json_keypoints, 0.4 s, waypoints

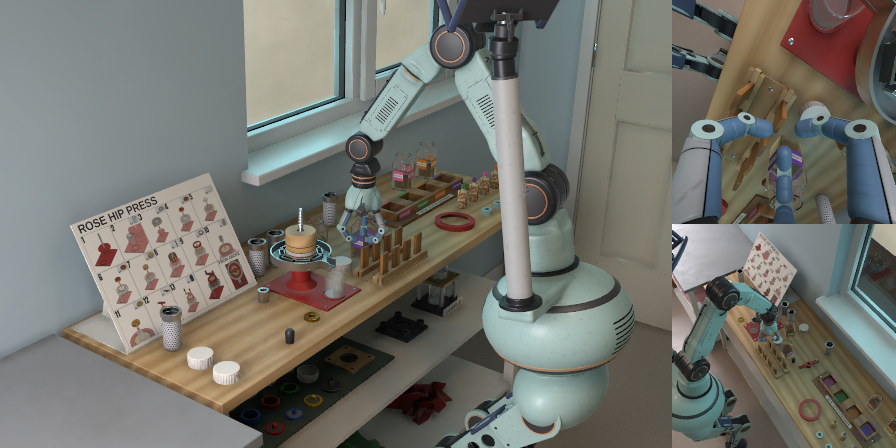R 394 61 94, 0 0 -100, 100 2 0, 28, tips 0 -22 133, 19 11 133, -19 11 133. Base. Camera -819 1816 1041, 55 -74 -39, -80 -60 1
{"arm": {"points": [394.0, 61.4, 214.4, 370.1, 60.8, 94.4, 417.7, 61.7, 94.4], "thumb": [0.0, -22.0, 132.7], "index": [18.8, 10.6, 133.1], "middle": [-18.8, 11.2, 132.7]}, "base": [0.0, 0.0, 0.000]}

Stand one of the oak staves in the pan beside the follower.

{"arm": {"points": [392.7, 59.8, 212.7, 369.2, 59.0, 92.7, 416.6, 59.5, 92.7], "thumb": [0.0, -21.9, 132.7], "index": [18.7, 10.6, 133.1], "middle": [-19.4, 10.8, 132.5]}, "base": [0.0, -0.3, 0.000]}
